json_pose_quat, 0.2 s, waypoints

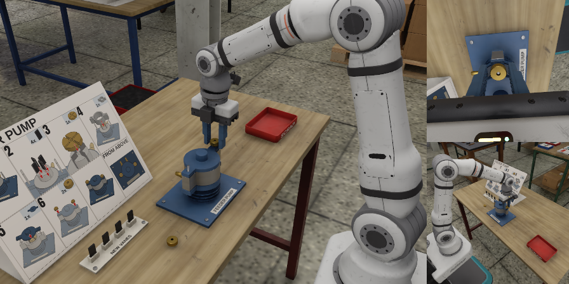R 502 -127 137, -1 0 -100, -100 9 1, 33. Camera 113 694 725, 36 -76 -55, -90 -44 0
{"arm": {"position": [0.502, -0.127, 0.137], "rotation": [0.002, 0.674, -0.739, -0.002], "gripper": 0.033}}

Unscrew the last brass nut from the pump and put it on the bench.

{"arm": {"rotation": [0.002, 0.657, -0.753, -0.002]}}
